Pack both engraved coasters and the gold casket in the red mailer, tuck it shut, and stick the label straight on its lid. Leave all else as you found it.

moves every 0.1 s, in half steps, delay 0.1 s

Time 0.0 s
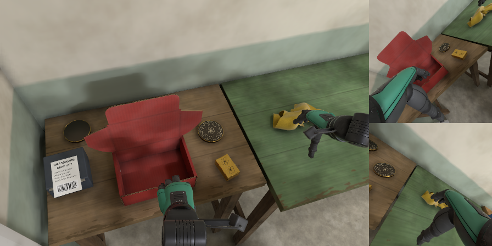C555 R598672365500600500488500599096t515488623i521606624m504606625r487607622l472604602e681643314 L506665307500600500512500401096t515512623i521394624m504394625r487393622l472396602e511674221

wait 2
R495502497497500503500
R488508491494502509500
R479514485489502514500e500502500
R472516477483504521500
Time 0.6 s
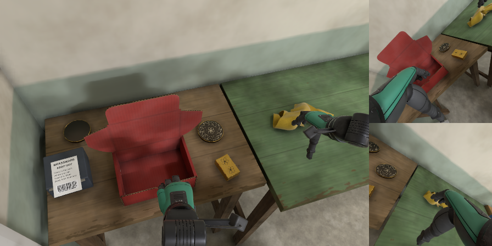C555 R596674363495600495488504599096t515488623i521606624m504606625r487607622l472604602e681643314 L506666307500600500512500401096t515512623i521394624m504394625r487393622l472396602e511674221

R465516472476506525500e500502500
R455520463470508532500e498504500
R448518460465512537500e498506498
R443516452458514540500e498512498
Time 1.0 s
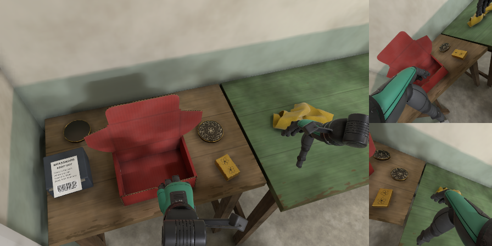C555 R588677356477595480491519598096t515488623i521606624m504606625r487607622l472604602e681644314 L506665307500600500512500401096t515512623i521394624m504394625r487393622l472396602e511674221

R438508447451518544500e498512498
R434500444444524547500e498514498
R432488446436530549500e498514498
R432478448427534551500e498516498
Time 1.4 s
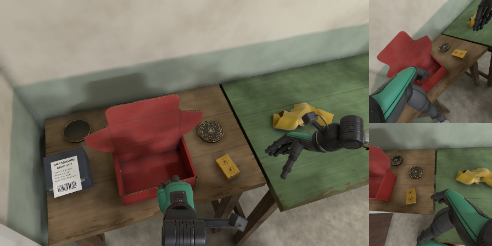C555 R572676343441565452494556583096t515488623i521606624m504606625r487607622l472604602e680647314 L506666307500600500512500401096t515512623i521394624m504394625r487393622l472396602e511674221

R434466455419538552500e499516496
R438454466411544550500e499516496
R443446481404548546500e497518495
R451442497396548544500e497520495
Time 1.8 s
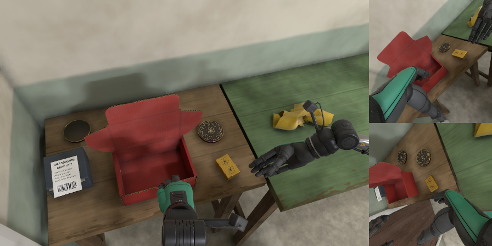C555 R559667335415516449489588546096t515488623i521606624m504606625r487607622l472604602e680649313 L506665307500600500512500401096t515512623i521394624m504394625r487393622l472396602e511674221

R461438518388550543500e497520495
R471436537384550544500e501522494
R486430554383550548500e504526493
R502428572382550552500e508530490
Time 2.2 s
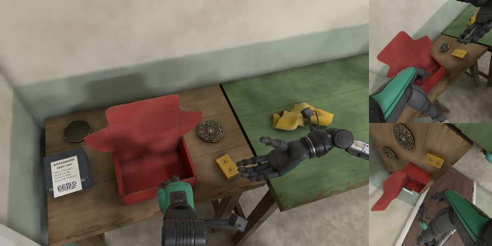C555 R551650344409458500461587470096t515488623i521606624m504606625r487607622l472604602e679654312 L506666307500600500512500401096t515512623i521394624m504394625r487393622l472396602e511674221

R522438587380550551500e513530489
R536466598379548549500e513532489
R547498601377546546500e513532489
R554528596376544542500
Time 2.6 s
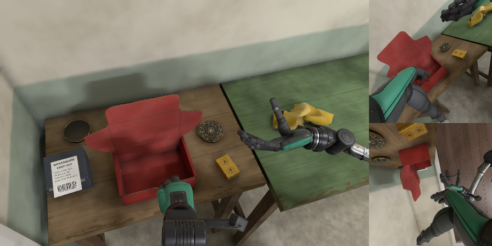C555 R557643365435462566424523439096t515488623i521606624m504606625r487607622l472604602e681660310 L506666307500600500512500401096t515512623i521394624m504394625r487393622l472396602e511674221

R557556582375540538500
R556580564376538534500
R551596546379536530500e509526486
R545594537384538523500e498516491
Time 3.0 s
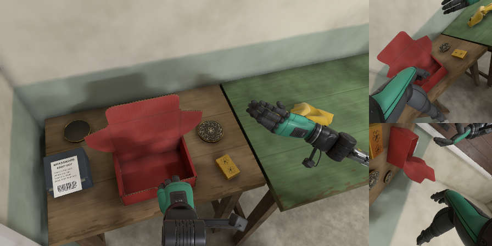C555 R569660381459523588413460470096t515488623i521606624m504606625r487607622l472604602e684665307 L506665307500600500512500401096t515512623i521394624m504394625r487393622l472396602e511674221

R535572534398538514500e485496503
R526544530415538504500
R522526521427536498500
R519518506431532495500e468462515
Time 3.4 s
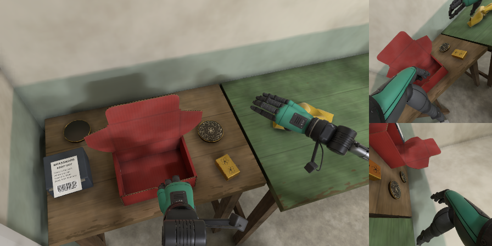C555 R576673386478573565415453523096t515488623i521606624m504606625r487607622l472604602e680662309 L506666307500600500512500401096t515512623i521394624m504394625r487393622l472396602e511674221

R516512493438530494500e470462514
R514508483444526494500e473464512
R512506474450522495500e475470509
R510500472454518494500e480470508
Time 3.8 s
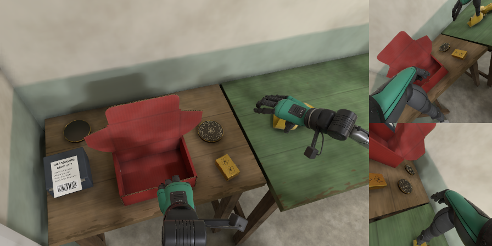C555 R579677383489593536419471551096t515488623i521606624m504606625r487607622l472604602e675656311 L506666307500600500512500401096t515512623i521394624m504394625r487393622l472396602e511674221

R509498469461516493500e480474506
R507496471466514495500e483478504
R506494475473510494500e485480503
R505496479479508495500
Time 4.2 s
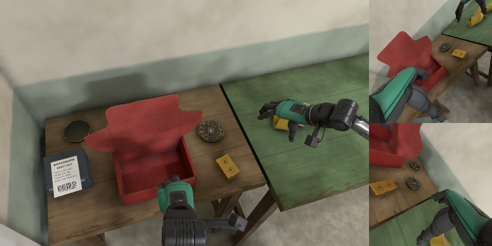C555 R581676376496599511425490565096t515488623i521606624m504606625r487607622l472604602e671651312 L506665307500600500512500401096t515512623i521394624m504394625r487393622l472396602e511674221

R504496482484504497500
R502496490490502498500
R501498496
hold
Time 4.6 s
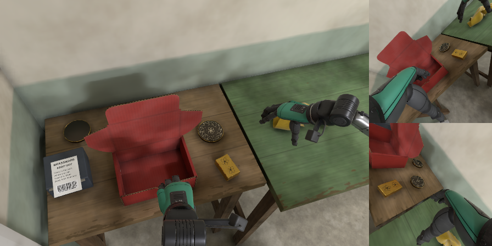C555 R581676373499600501427498568096t515488623i521606624m504606625r487607622l472604602e670649312 L506666307500600500512500401096t515512623i521394624m504394625r487393622l472396602e511674221

hold
R502500500 L502498500
R504500499 B500500501
R508498500500502500500 L506498501 B501501502
R510498500 L508500502500502500500 B501501504
R514500501500502500500 L511500507 B502502505
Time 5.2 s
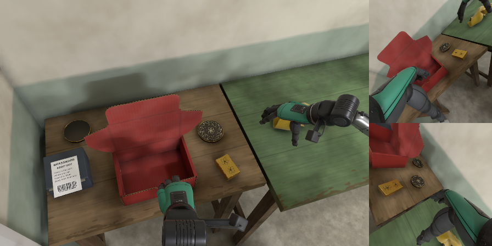C555 R582676372499600501427498568096t515488623i521606624m504606625r487607622l472604602e670649313 L507665307500600500512500401096t515512623i521394624m504394625r487393622l472396602e511674221

R518500500500502500500 L513500507500502500500 B502502506
R523498499500504500500 L517498508500504500500 B503503507
R527500500 L519500508 B503503509
R529500498500504500500 L521498509500504500500 B504504510
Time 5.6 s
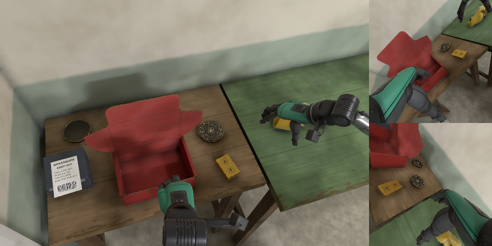C555 R582676372499600501427498568096t515488623i521606624m504606625r487607622l472604602e671651315 L507665307500600500511500401096t515512623i521394624m504394625r487393622l472396602e509673220

R533500499500504500500 L522500511500504500500 B504504511
R537500500498506500500 L526500514500506500500 B504505512
R541498499498506500500 L530500515500506500500 B505505514
R544498497500506500500 L532498513502506498500 B505505515
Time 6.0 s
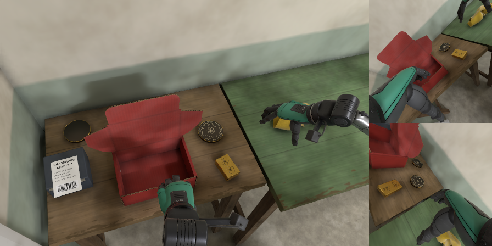C555 R582676373499600501427498568096t515488623i521606624m504606625r487607622l472604602e672653318 L507665308500600500511500401096t515512623i521394624m504394625r487393622l472396602e505671219

R546500498500506500500e543504499 L531500515502506498500 B506506516
R549500501500506500500 L535500516500508500500 B506506517
R551498499500506500500 L535498518500508500500 B506507518
R555500500498508500500 L539500519500508500500 B506507519
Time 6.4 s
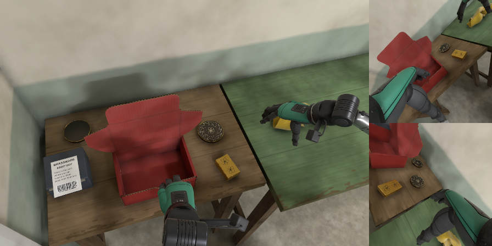C555 R582676373498600502427498568096t515488623i521606624m504606625r487607622l472604602e674654322 L507666307500600500511500401096t515512623i521394624m504394625r487393622l472396602e501669217

R560500499498508500500 L541498517500508500500 B507508519
R560500497500508500500 L543500520500508500500 B508507521
R564500500500508500500 L546500523500508498500 B508508522
R566500498498510500500 L548500523500508498500 B508508522
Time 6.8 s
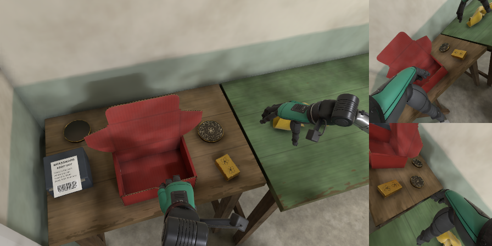C555 R582676372498600501427498568096t515488623i521606624m504606625r487607622l472604602e675656325 L507665307500600500511500401096t515512623i521394624m504394625r487393622l472396602e497666216

R568498499498510498500 L546498523502510500500 B508509522
R568500497500508498500 L548498523502510500500 B508509524
R570498499500508500500e563496485 L550498523500510498500 B508509525
R572500498498510500500 L552500524500510498500e487474524 B508509525
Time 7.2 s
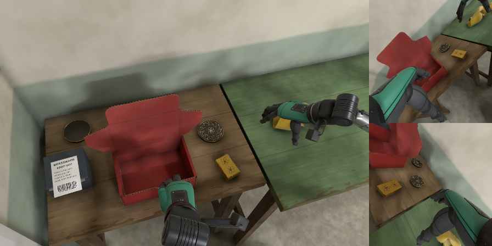C555 R582676373499600502427498568096t515488623i521606624m504606625r487607622l472604602e676657329 L507665308500600500511500401096t515512623i521394624m504394625r487393622l472396602e490662214

R574498498498510500500 L552500524500510500500e488480526 B509509525
R574500498500510500500 L552500524502510500500e493488533 B509509525
R574500498500510500500 L552498524502510498500e497502540 B509509526
R576500498498510500500 L554498524500510498500e500510547 B509510526
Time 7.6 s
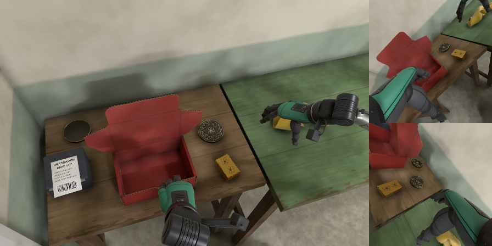C555 R582676373498600502427498568096t515488623i521606624m504606625r487607622l472604602e678656332 L507666308500600500511500401096t515512623i521394624m504394625r487393622l472396602e483658213

R579498497498510500500 L554498524500510498500e501514551 B509510526
R578498499500510498500 L554500526500512500500e504516554 B509510526
R579500497500512498500 L556500527500512500500 B510510527
R578498499500512500500 L556496527502510500500 B510510527
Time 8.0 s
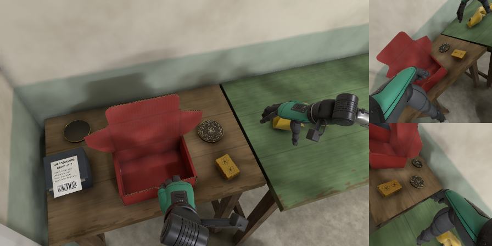C555 R582676373499600502427498568096t515488623i521606624m504606625r487607622l472604602e679652334 L507666307500600500511500401096t515512623i521394624m504394625r487393622l472396602e479661217

R578502499498510500500 L554500526500510498500 B509510527
R576498498498510500500 L554500524500510500500 B509510526
R577498497500510500500 L554498524500510500500 B509509526
R577498497500510500500 L554498524502510500500 B509509526
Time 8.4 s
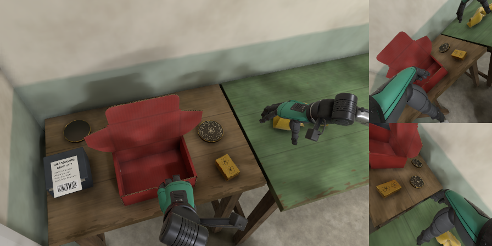C555 R581676373498600501427498568096t515488623i521606624m504606625r487607622l472604602e681645333 L507666307500600500512500401096t515512623i521394624m504394625r487393622l472396602e477664220

R576500498498510500500 L552498526502510500500 B509509526
R574498498498510500500 L552498524500510500500 B509510525
R570500497500510500500 L548500523500510498500 B508509524
R570498497500510498500 L548500523500510498500 B508509524
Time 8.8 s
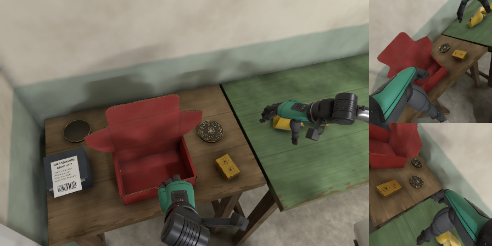C555 R581676373498600501427498568096t515488623i521606624m504606625r487607622l472604602e681631330 L507665308500600500512500401096t515512623i521394624m504394625r487393622l472396602e474665223

R568498497500508498500 L549498521500510500500 B508508524
R568498499500508500500 L548498523502510500500 B508509523
R564500500500508500500 L544500522502508500500 B508508522
R562498499500508500500 L543500520500508500500 B508508521
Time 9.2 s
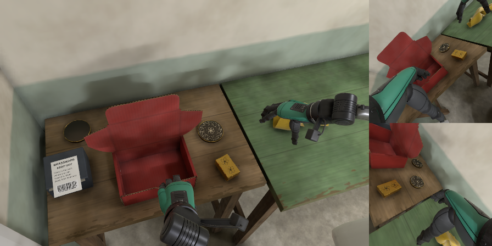C555 R581676373499600502426498568096t515488623i521606624m504606625r487607622l472604602e678616324 L507666308500600500512500401096t515512623i521394624m504394625r487393622l472396602e472666224

R560498499498508500500 L541498519500508500500 B507507520
R560498499498508500500 L541498519500508500500 B507507519
R556498498500508500500 L539498517500508500500 B507507519
R551500499500508500500 L537500516500508500500 B506507518
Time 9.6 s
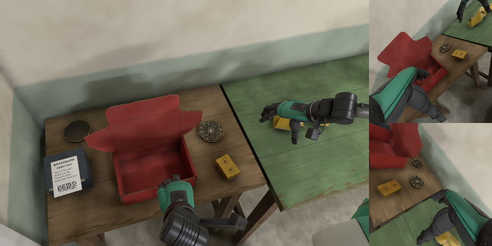C555 R581676373499600501426498568096t515488623i521606624m504606625r487607622l472604602e673607318 L506665307500600500512500401096t515512623i521394624m504394625r487393622l472396602e471666226

R548500498500506500500 L533500518500506498500 B505506516
R546500498500506500500 L531498515502506498500 B505506515
R543500499500506500500 L532498513502506500500 B505505514
R539500498 L526500512500506500500 B505505514
